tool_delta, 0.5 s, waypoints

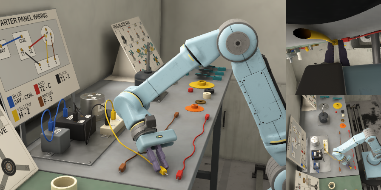R 42 463 900, 37 64 -67, 88 0 48, 12. Base. Camera 481, 0 29 96, 100 0 0

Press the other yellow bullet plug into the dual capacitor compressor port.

R480495389517520481488 B500500500
